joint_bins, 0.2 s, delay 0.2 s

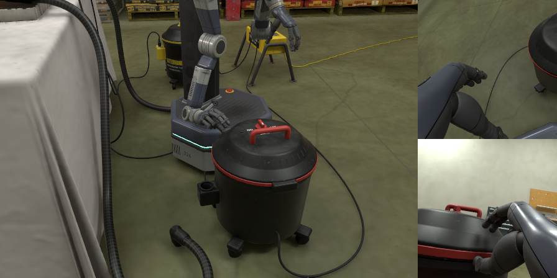R joints 84 -8 9 30 112 -99 -137, 292 -329 375, 94 -10 -33, 26 -41 87, 51, tips 14 13 124, 23 79 126, 6 79 125, -10 40 66, -21 39 60. L joints -56 5 4 129 -23 -107 44, 304 3 618, -7 -14 -99, -100 -1 7, 96, tips 15 12 123, 21 -106 124, 4 -106 125, -13 -107 122, -28 -104 102. Torso joints 285. Camera 964 -1218 1015, -55 65 -52, 77 64 -1

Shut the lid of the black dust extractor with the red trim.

128 128 128 129 128 128 128 123 128 129 128 128 128 128 128 128 128 128 128 128 128 128 128 128 128 128 128 128 128 128 255 128 128 128 128 128 128 128 128 128 128 128 128 128 128 128 128
